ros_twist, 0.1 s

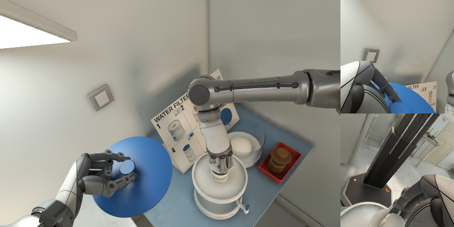R 613 -192 290, 0 -1 -100, -92 40 0, 30, tips 15 26 134, 26 74 136, 7 73 135, -11 47 60. L 638 59 492, -7 -81 -59, -100 8 0, 14, tips 15 -29 133, 18 -72 135, 7 -49 68, -11 -46 60. Base. Camera 379 54 889, 61 -28 -74, -55 -83 -14

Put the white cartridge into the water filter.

right_twist: {linear: {x: 0.000, y: -0.005, z: -0.042}, angular: {x: 0.00, y: 0.00, z: 0.00}}
right_gripper: {position: 0.015}
right_thumb: {thumb_x: 0.000, thumb_y: 0.000, thumb_z: 0.000}
right_index: {index_x: 0.000, index_y: 0.000, index_z: 0.000}
right_middle: {middle_x: 0.000, middle_y: 0.000, middle_z: 0.000}
right_ring: {ring_x: 0.000, ring_y: 0.000, ring_z: 0.000}
left_twist: {linear: {x: 0.000, y: 0.000, z: 0.000}, angular: {x: 0.00, y: 0.00, z: 0.00}}
left_gripper: {position: 0.001}
left_thumb: {thumb_x: 0.000, thumb_y: 0.000, thumb_z: 0.000}
left_index: {index_x: 0.000, index_y: 0.000, index_z: 0.000}
left_middle: {middle_x: 0.000, middle_y: 0.000, middle_z: 0.000}
left_ring: {ring_x: 0.000, ring_y: 0.000, ring_z: 0.000}
cmd_vel: {linear: {x: 0.000, y: 0.000}, angular: {z: 0.00}}
